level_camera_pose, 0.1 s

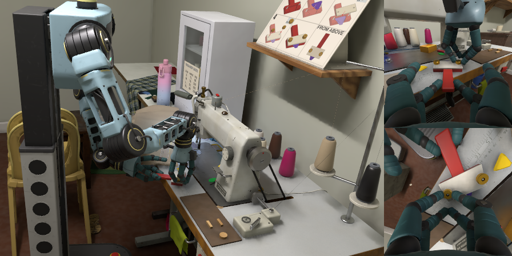R 22 709 1197, 4 100 -3, 55 0 83, 12, tips 18 -14 131, 19 14 131, -19 6 130, -19 -6 130. L -63 714 1249, 99 8 -15, -15 0 -99, 112, tips 19 70 129, 19 -59 132, -19 -17 131, -19 18 131. Base. Camera 738, 3 39 92, 100 -8 0
R505677549504600497555500583012t500500500i500500500m500500500r500500500 L484678562599508485485500401112t500500500i500500500m500500500r500500500 B500500500

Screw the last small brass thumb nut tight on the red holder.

R504678548503600496582500557000t500510496i500486495m500487493r500512493 L484678562599508485485500401111t500499500i500501500m500513495r500487495
